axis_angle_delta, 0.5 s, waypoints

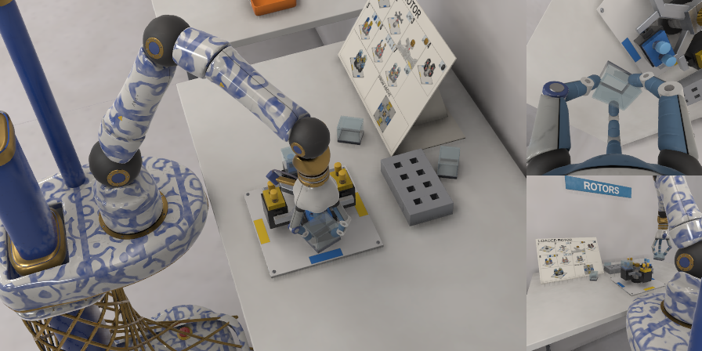R 427 -271 1079, 1 -1 -100, 94 33 1, 46, tips 0 -30 145, 28 15 145, -28 15 145. Base. Camera 187 -1286 2358, 10 68 -73, 96 -26 -11

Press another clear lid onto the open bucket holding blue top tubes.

position: 1.8 8.5 2.3; rotation: 0.02 0.02 -1.00 18.6; gripper: 3.1; thumb: 0.0 2.2 -0.9; index: -3.0 -1.6 -1.6; middle: 3.1 -1.5 -1.6
base: 0.0 0.0 0.0
